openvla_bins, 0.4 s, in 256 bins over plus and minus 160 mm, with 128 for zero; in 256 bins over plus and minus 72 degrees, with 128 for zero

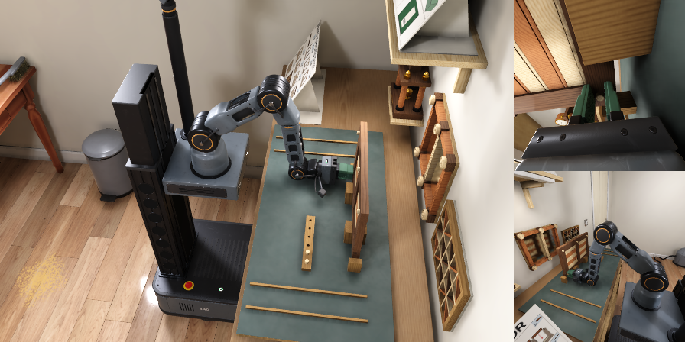R 339 4 1724, 99 9 -12, 2 70 72, 19. Base. Camera 1322, -3 -70 -72

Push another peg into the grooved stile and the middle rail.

92 130 118 128 124 136 52 128 128 128
